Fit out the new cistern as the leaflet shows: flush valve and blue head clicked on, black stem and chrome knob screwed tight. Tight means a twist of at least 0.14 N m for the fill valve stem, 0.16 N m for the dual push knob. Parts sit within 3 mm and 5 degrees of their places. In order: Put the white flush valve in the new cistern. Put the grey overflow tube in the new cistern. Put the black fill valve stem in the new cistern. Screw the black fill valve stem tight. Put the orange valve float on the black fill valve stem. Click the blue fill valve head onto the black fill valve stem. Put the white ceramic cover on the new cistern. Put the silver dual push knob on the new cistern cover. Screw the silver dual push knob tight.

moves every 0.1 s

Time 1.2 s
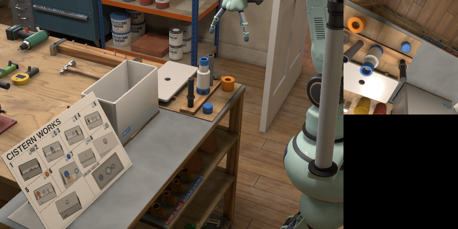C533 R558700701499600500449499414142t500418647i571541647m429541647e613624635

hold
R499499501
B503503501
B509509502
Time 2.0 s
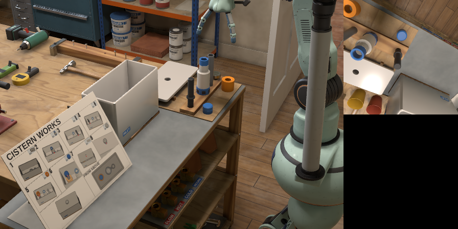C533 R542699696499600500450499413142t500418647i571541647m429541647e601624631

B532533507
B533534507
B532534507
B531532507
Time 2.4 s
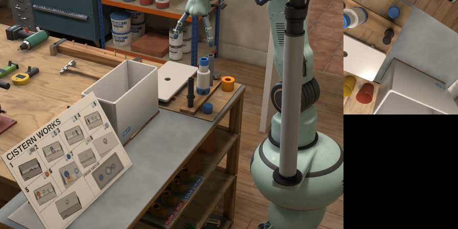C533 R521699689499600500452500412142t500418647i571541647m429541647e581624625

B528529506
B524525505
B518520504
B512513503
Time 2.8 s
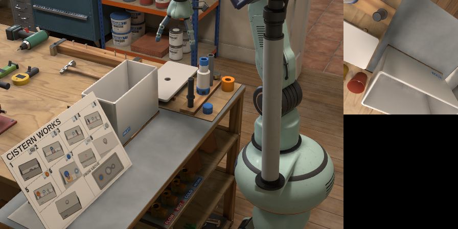C533 R506699683500600500453500412142t500418647i571541647m429541647e566624620

B506506501
hold
hold
hold
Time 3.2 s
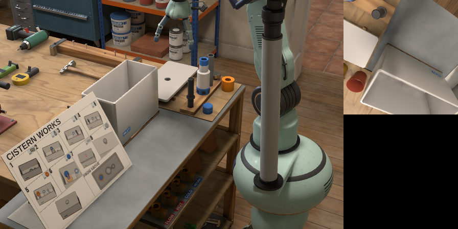C533 R505699683499600500453499411142t500418647i571541647m429541647e564624620

hold
hold
hold
hold
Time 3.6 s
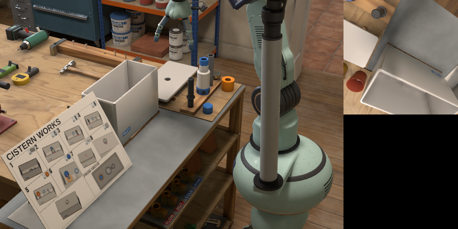C533 R505699683499600500453499411142t500418647i571541647m429541647e564624620

R506506508t500502500i498499500m502499500
R512513517500499500500t500512500i490494500m510494500
R515518524500498500500i490494500m510494500
R516519526500498500500t500510500i491495500m509495500
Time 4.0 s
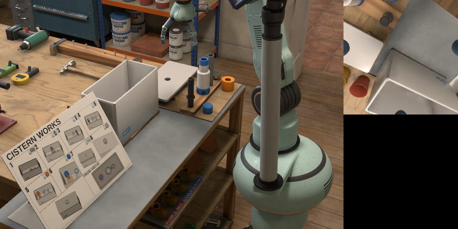C533 R510705691499600499455499411125t500429647i561535647m439535647e563625623

R517520526500498500500t500507499i491495499m509495499
R518520525501498499500t500506500i491495500m509495500
R518519526501498499500t500505500i491495500m509495500
R518519526t500506500i490494500m510494500
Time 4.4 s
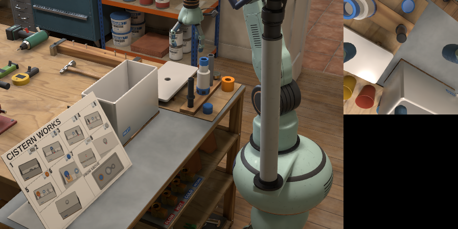C533 R518713702500600499458499409106t500436647i551530647m448530647e561627630

R517520526500499500500t500507500i490494500m510494500
R517520525501498500500t500508500i490494500m510494500
R517519525501498500500t500508500i490494500m510494500
R517519526501498500500t500508500i491495500m509495500
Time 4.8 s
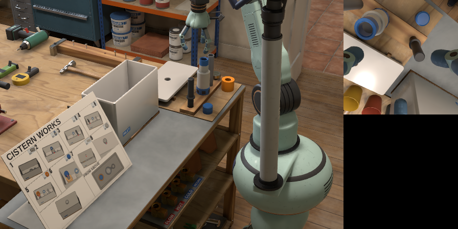C533 R525722713499600500460499408081t500446647i540523647m460523647e561630638

R517519527500498500500t500508500i496498500m504498500
R517519525500498499500t500508500i496498500m504498500
R515517521t500507500i499500500m501500500
R511513517501499500500t500510498i485491496m515491496
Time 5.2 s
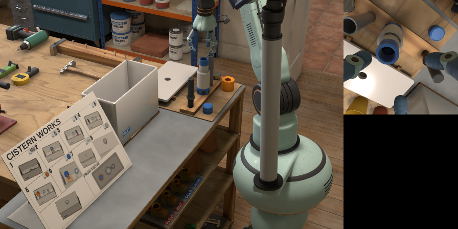C533 R532730723500600499462499407069t500455647i536521647m464521647e560635647

R506507509t500504500i499499500m501499500
Rt500508499i491495498m509495498
Rt500501501i506504502m494504502
hold
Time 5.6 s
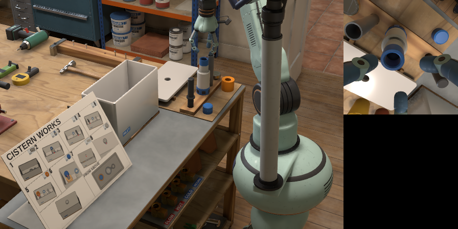C533 R533731725500600500463500407056t500462646i530518646m470518646e561636649

R499501501t500503501i502501501m499501501
R498509504t500508498i489493497m511493497
R498519507t500504500i497498500m503498500
R498526507t500513497i484491495m515491495
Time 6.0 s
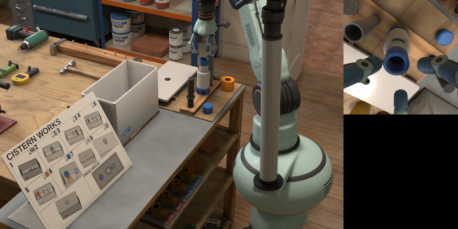C533 R532736727500600500463500407047t500467646i527515646m474515646e560638652

R498528505t500498501i504502501m496503501
R499525503
R500520501
R500511500501500500500
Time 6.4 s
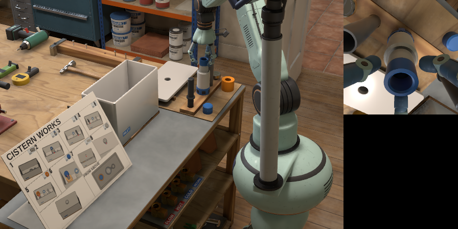C533 R532746728500600500463500407052t500465647i529517646m471517646e558641656

hold
Rm499500500
Rt500505500i496498500m504497500
hold
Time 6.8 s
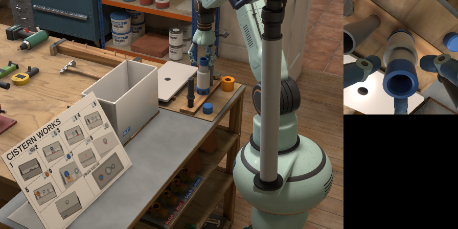C533 R532746728500600500463500407049t500467647i528516646m472517646e558642656

Rt500505500
Rt500505500i496498500m504498500
Rt500505500i496498500m504498500
Rt500505500m504498500
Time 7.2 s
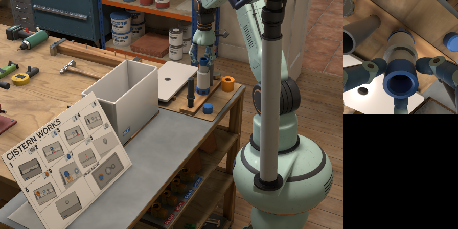C533 R532746728500600500463500407038t500474647i524514646m476514646e558641656

Rt500505500i496498500m504498500
Rt500505500i496498500m504498500
Rt500501500i496498500m504498500
Rt500507497i491495496m509495496
Rt500522488i473484483m527484483
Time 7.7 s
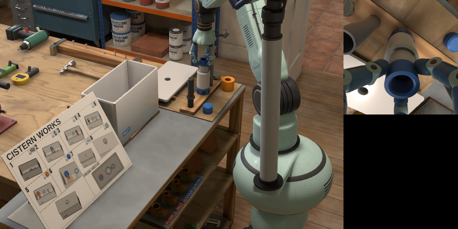C533 R532746728500600500463500407032t500476647i521513647m479512647e558641656

Rt500535477i460477466m540477466
Rt500537474i457475461m542476461
Rt500536476m541477463
hold
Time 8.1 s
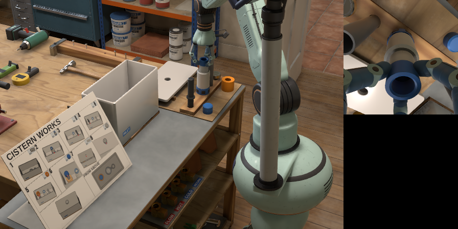C533 R532747728500600500463500407028t500480645i520513646m481511645e558642656

Rt500534477
Ri458474461m542477463
R500497500
R500486500
R499474499
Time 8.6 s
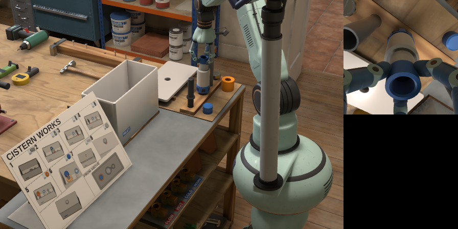C533 R532743728500600500463500407028t500480645i520513646m481511645e558641655

R492463494
R483456489
R475456484
R471458481500501499500
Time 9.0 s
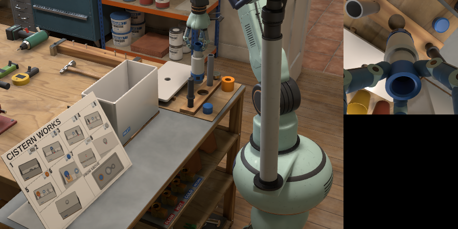C533 R524725722500600501463501407028t500480645i520513646m481511645e558636648

R469460479
R468461478t500534478i458473461m542478463
R468462478
R467462478
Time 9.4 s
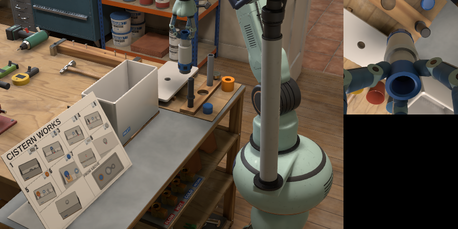C533 R510708713501600501462501408028t500480645i520512646m481511645e556633640

R467462479
R466462478499501501500
R464468476
R461475474
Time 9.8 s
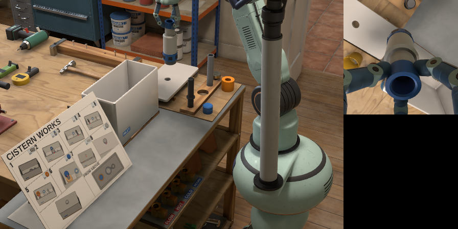C533 R495693702500600500461501408028t500480645i521512646m481511645e552632637

R458483472500500500500
R456490471
R455497470
R455503470499501501500
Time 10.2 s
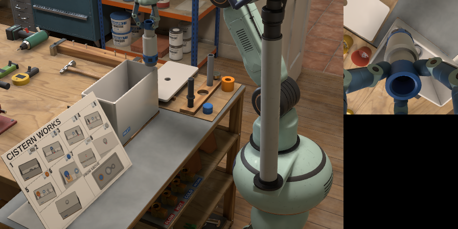C533 R475689690501600501461501408028t500480645i521512646m481511645e543635635

R458514472
R462525475
R470536479
R476544484i458474460m542479463
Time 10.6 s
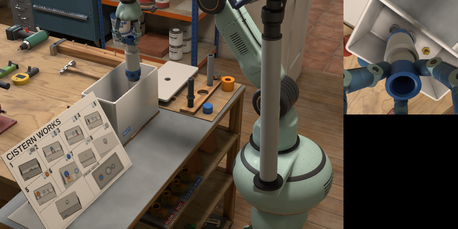C533 R460702679501600500460500408028t500480645i521512646m481511645e534640633

R480548487
R482549488
R484549489
R487546491
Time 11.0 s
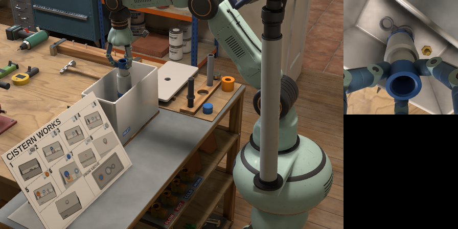C533 R453724674501600500460500408028t500480645i521512646m482512645e528644633

R493537494
R498526498
R500513500
hold
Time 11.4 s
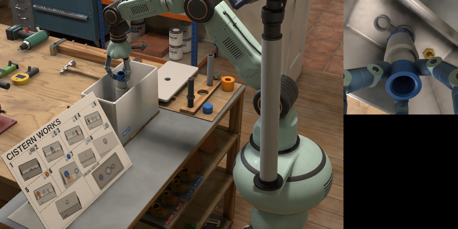C533 R451733673500600500460500408028t500480645i521512646m482512645e525647634

hold
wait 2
R500501499
R500503499
R500504498
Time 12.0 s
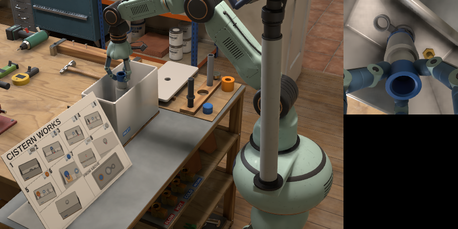C533 R451734673500600500460500408028t500480645i521512646m482512645e525647634

R500505498499501500500
R500505498
R500505498499500500500
R499505498
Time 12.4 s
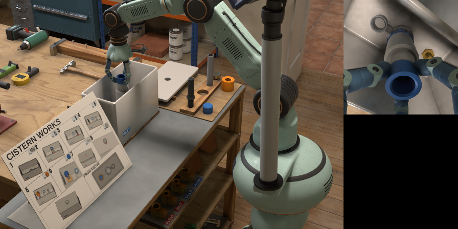C533 R451736672500600499460499409028t500480645i521512646m482512645e524648634

R499505498t501533479
R500505499
R500505500
R500505500
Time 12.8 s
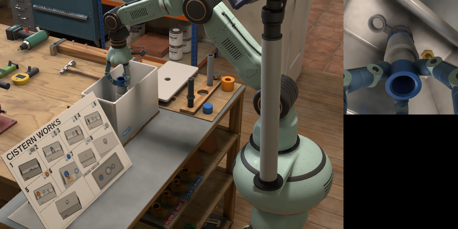C533 R451739672500600499460499408028t500479645i521512646m482512645e524648634

R500505500
R500505500t501533479i457475459
R500505500
R501505500
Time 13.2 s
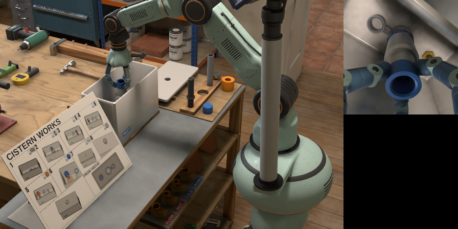C533 R451741672500600499460499408028t500480645i521512646m482512645e523649635

R501505500
R500505500
R500507499
R500509499
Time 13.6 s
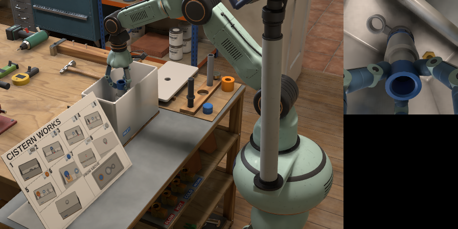C533 R451742672500600499460499409028t500480645i521512645m482512645e523649635

R500512500
R500514500t500535477i457476463m540476464
R501515500499500499500
R500500500500500500500
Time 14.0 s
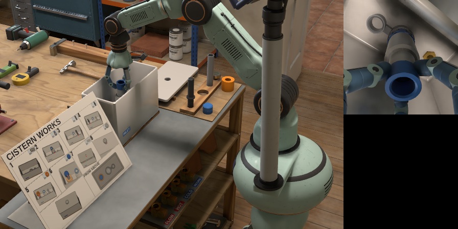C533 R451742672499600499460499408028t500480644i521512645m482511644e523650635

R500500500500500499500
hold
hold
hold
hold
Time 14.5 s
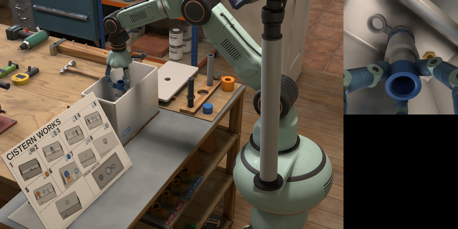C533 R451742672500600499460499408028t500480645i521512645m482511645e523650635

R502499499499500500500
R502497498
hold
hold
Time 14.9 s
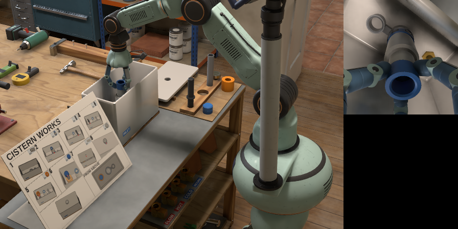C533 R451742672500600498460498408028t500479645i521512645m481511645e523650635

R501499499
hold
hold
hold
R500499500500500500500
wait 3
R501500499t500526485i467481477m532482477
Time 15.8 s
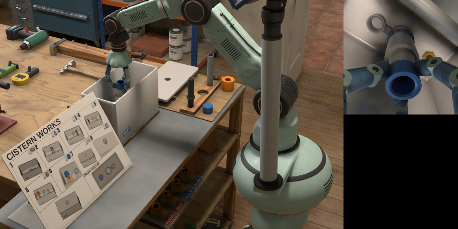C533 R451742672500600498461498408028t500480645i521512645m481511645e523650635

Rt500508497i489493496m511494496
Rt500499500i501500500m499500500
Rt500497500i502502500m498501500
Rt500495500i504503500m496503500
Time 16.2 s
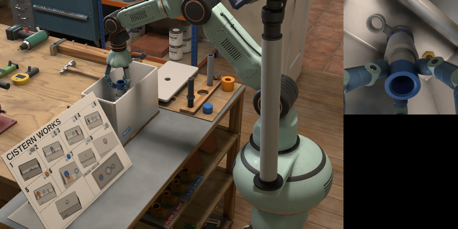C533 R451742672500600498460498408034t500476645i523513646m479512646e523650635

Rt500493500i506503500m494504500
R500500500t500492501m493504501
Rt500495501i503501501m495503501
R500497500m498501501
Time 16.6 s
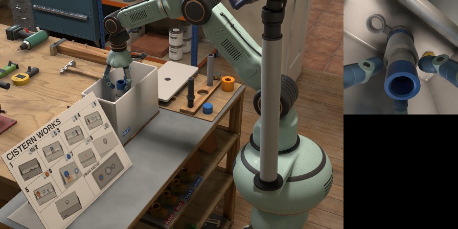C533 R451742672500600498460498408048t500468646i528516646m472516646e523650635

R500485500500501500500
R503473501i499500500m501499500
R512468508t500508498i489494496m511494496
R522472516t500501500i497498499m503498499
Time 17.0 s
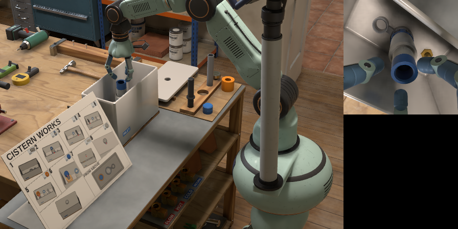C533 R454731674500600498460498409039t500472646i523514645m477514645e526646634

R532482525t500511497i486492495m514492495
R538491531t500497501i504502502m496502502
R541496534
R542499533
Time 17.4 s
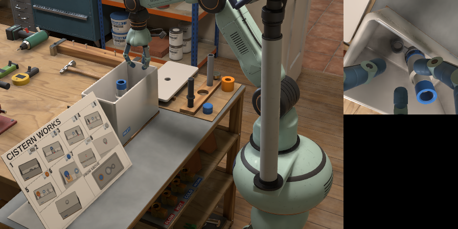C533 R471727688499600498460498409040t500471646i524514646m477514646e535641637

R542500533t500498501
R542501533
R542501533501500499500
R542503533
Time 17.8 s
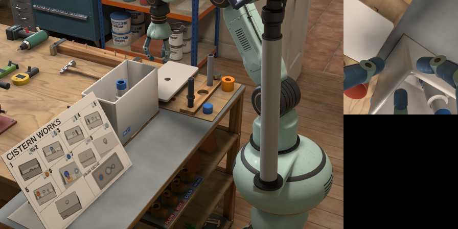C533 R489727702500600498460498409043t500470647i526515647m475515647e544638641

R541506533
R542508533
R542509533
R541509533
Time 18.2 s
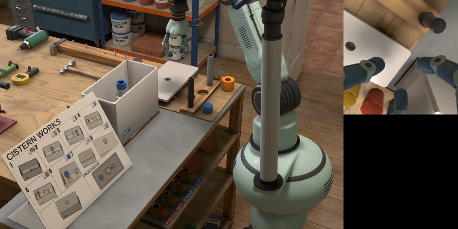C533 R507731717500600498460498409043t500470647i526515647m474515647e550639647

R541510533
R541510533
R541510532
R541509532
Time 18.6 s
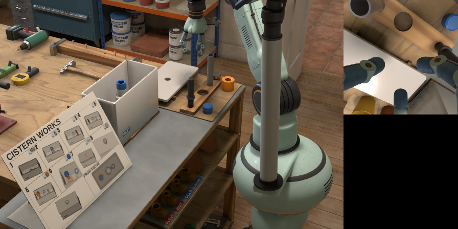C533 R525735731500600498460498409043t500470647i526515647m474515647e555642656

R540510531
R537509529501500500500
R529507523
R519505515
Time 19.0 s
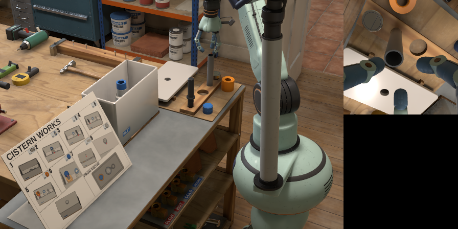C533 R539739742500600499460499408043t500470647i526515647m474515647e561646664

R509502508
hold
hold
hold
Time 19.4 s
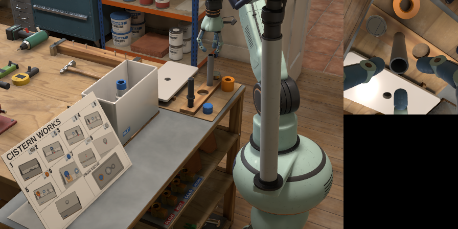C533 R541739744500600499460499408043t500470647i526515647m474515647e562647665

hold
R499512500
R499524501501500500500
R499527501
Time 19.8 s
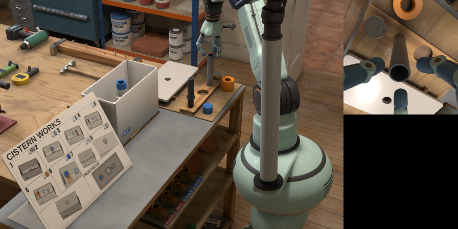C533 R540746744500600500460500408043t500470647i526515647m474515647e561649666

R500522501
R500513500
hold
hold
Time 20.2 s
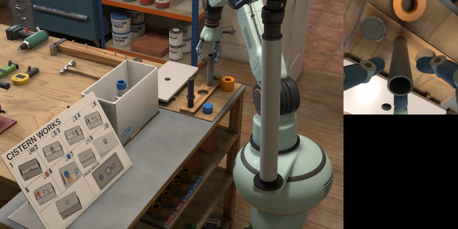C533 R540750744500600500460500409043t500470647i526515647m474515647e560651668

R500500500t500505500i495497500m504497500
hold
Rt500505500m505498500
Rt500505500i495497500m505498500
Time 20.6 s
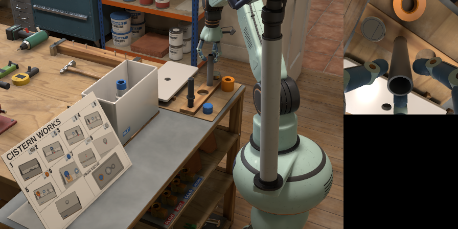C533 R540750744500600500460500409033t500475647i521512647m479512647e560651668

Rt500505500i495497500m505498500
Rt500505500i495497500m504497500
Rt500505500i495497500m505497500
Rt500501499i498499499m502499499
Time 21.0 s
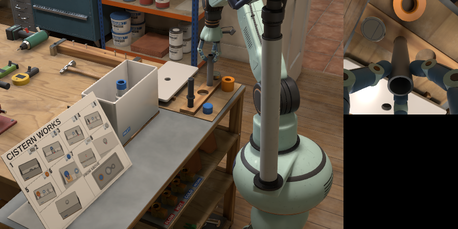C533 R540750744500600500460500409025t500480647i517510648m482511647e560651668

Rt500516492i480489488m520489488
Rt500529482i465480471m535480472
Rt500537473i458475457m543475457
Rt500536474m542476459
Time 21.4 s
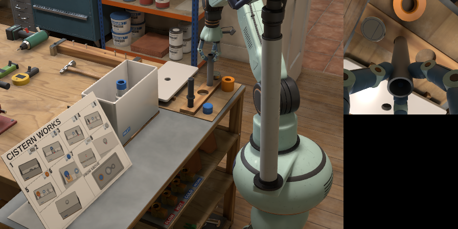C533 R540750744500600500460500409020t500482645i515509645m484509645e560651668

Rt500535475i460476460
hold
hold
R500487500
R498474499
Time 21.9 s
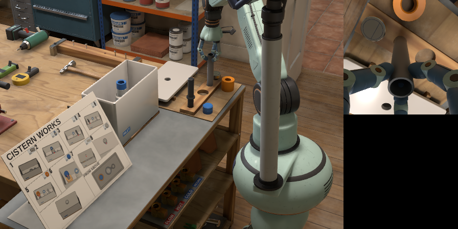C533 R540748744500600500460500408020t500483645i515509645m484510645e561650667

R491465493500499500500
R481462486
R473462481500498500500
R467465477
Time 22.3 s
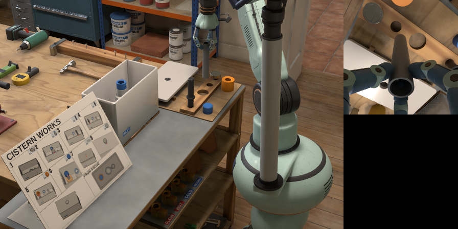C533 R533733739500600501461500408020t500483645i515510645m484510645e559644660

R464468475500498500500
R463470474500497500500
R464471474
R464470474499498500500
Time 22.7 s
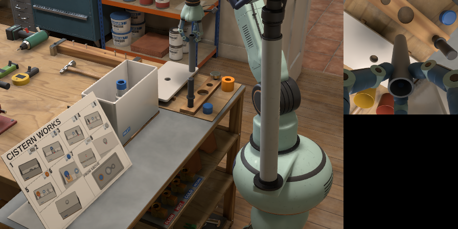C533 R518719728500600501464501407020t500483645i515510645m484510645e555639651

R463470474499498500500
R463471474499498500500
R464471474499498500500
R463470474500498500500
